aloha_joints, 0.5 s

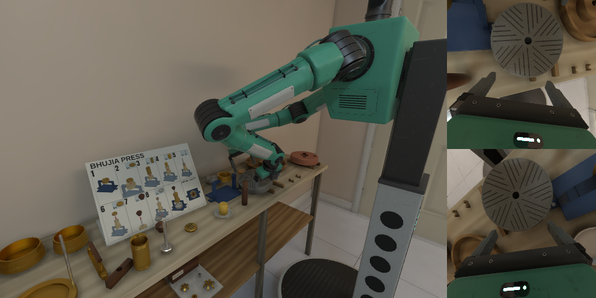R joints 53 -10 -75 44 62 -96 -106, 539 95 97, -36 -12 -92, 31 92 -24, 110. L joints 52 50 -115 122 5 -47 -87, 361 151 80, 36 -34 -87, -32 -92 23, 110. Torso joints 812. Base. Camera -178 966 550, 68 -67 -30, -70 -71 0
[0.912, 0.874, -2.008, 2.125, 0.087, -0.826, -1.520, 1.00, 0.924, -0.173, -1.303, 0.776, 1.081, -1.682, -1.853, 1.00, 0.812, 0.000, 0.000, 0.000]

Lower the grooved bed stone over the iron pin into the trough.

[0.910, 0.866, -2.006, 2.123, 0.088, -0.831, -1.518, 1.00, 0.921, -0.165, -1.302, 0.793, 1.080, -1.685, -1.844, 1.00, 0.812, 0.000, 0.000, 0.000]
